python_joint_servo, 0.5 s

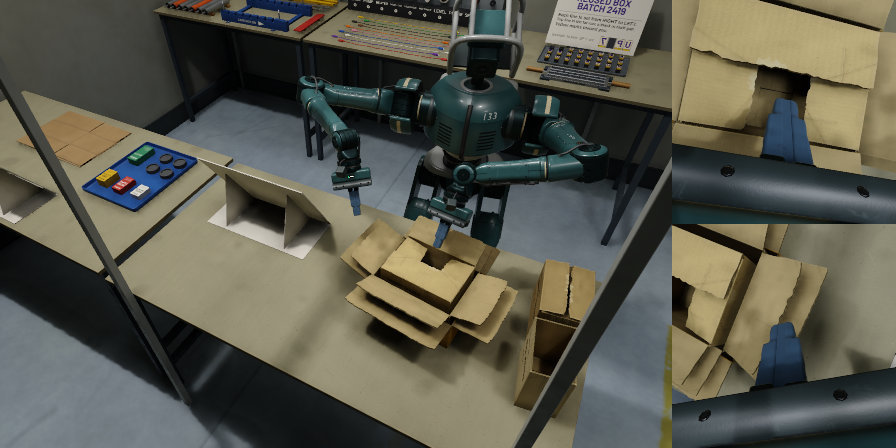R joints 124 67 -118 117 -83 58 29, 476 -245 251, 41 29 -86, 36 -92 -14, 0. L joints 107 21 -105 109 -110 67 78, 488 2 206, 50 -15 -85, -28 -96 0, 0. Torso joints 333. Base. Camera 1436 93 1170, -67 -28 -69, -35 93 -4
right.servo_j([2.172, 1.169, -2.065, 2.035, -1.452, 1.015, 0.508])
right.gripper.move(0.000)
left.servo_j([1.863, 0.370, -1.837, 1.904, -1.917, 1.170, 1.364])
left.gripper.move(0.000)
torso.move(0.333)
base.move(0.000, 0.000, 0.000)

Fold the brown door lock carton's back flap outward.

left.servo_j([1.733, 0.320, -1.898, 1.790, -2.038, 1.093, 1.371])
